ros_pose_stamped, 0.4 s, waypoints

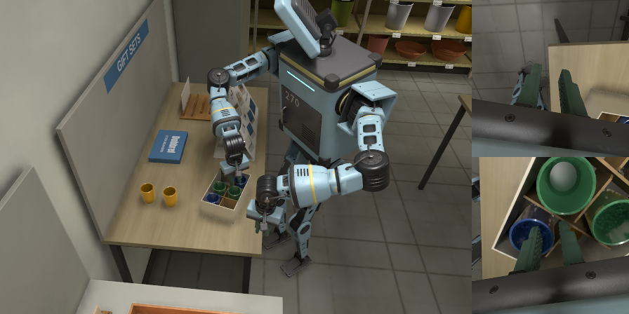R 416 33 80, -6 0 -100, 99 -10 -6, 24. L 494 346 157, 0 0 -100, 63 -78 0, 24. Base. Camera 964 920 1162, -39 -63 -67, -86 51 2
right_pose: {position: {x: 0.4159, y: 0.0329, z: 0.0796}, orientation: {x: -0.742, y: -0.669, z: 0.024, w: 0.021}}
right_gripper: {position: 0.0236}
left_pose: {position: {x: 0.4939, y: 0.3461, z: 0.1572}, orientation: {x: -0.943, y: -0.333, z: 0.000, w: 0.000}}
left_gripper: {position: 0.0237}
base: {forward: 0.0000, left: 0.0000, turn_left: 0.000}

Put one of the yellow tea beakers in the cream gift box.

right_pose: {position: {x: 0.4164, y: 0.0319, z: 0.1123}, orientation: {x: -0.742, y: -0.669, z: 0.023, w: 0.021}}
left_pose: {position: {x: 0.4939, y: 0.3459, z: 0.1577}, orientation: {x: -0.943, y: -0.333, z: 0.000, w: 0.000}}
base: {forward: -0.0002, left: 0.0000, turn_left: 0.000}
